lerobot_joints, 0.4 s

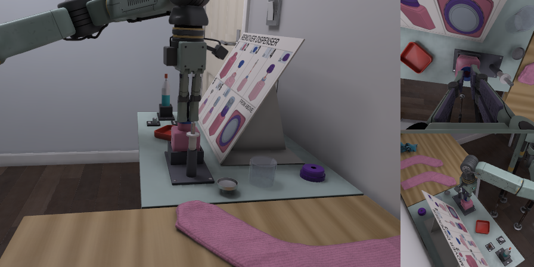R joints -24 104 78 103 73 98 -62, 643 -238 114, 1 0 -100, -33 -94 0, 13. Torso joints 582. Camera 233 -787 293, 60 73 -31, 78 -62 4
{"j1.pos": -23.8, "j2.pos": 104.5, "j3.pos": 78.1, "j4.pos": 102.7, "j5.pos": 73.5, "j6.pos": 98.0, "j7.pos": -62.2, "grip.pos": 11, "t1.pos": 582.2}

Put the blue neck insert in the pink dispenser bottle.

{"j1.pos": -23.7, "j2.pos": 103.1, "j3.pos": 80.0, "j4.pos": 103.5, "j5.pos": 74.9, "j6.pos": 96.6, "j7.pos": -62.4, "grip.pos": 11, "t1.pos": 581.0}
